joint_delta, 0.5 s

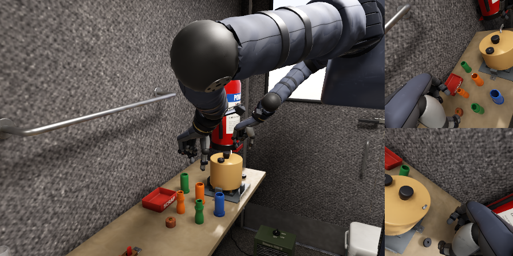R joints 66 47 -110 116 15 -63 94, 453 -157 910, 0 0 -100, 100 8 0, 24, tips 15 20 124, 15 74 125, 6 44 74, -10 40 66, -21 39 60. L joints 70 69 -105 128 27 -44 62, 423 222 978, 0 0 -100, -92 39 0, 29, tips 15 -17 124, 15 -77 125, 6 -44 74, -10 -40 66, -21 -39 60. Torso joints 846. Base. Camera -20 852 1305, 57 -78 -27, -81 -58 -2

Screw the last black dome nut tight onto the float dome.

R411465483364398604535501t500500500i500500500m500499500r500500500l500500499 L499500500500498500502501t500500500i500500500m500500500r500500500l500500500 T501 B500500500
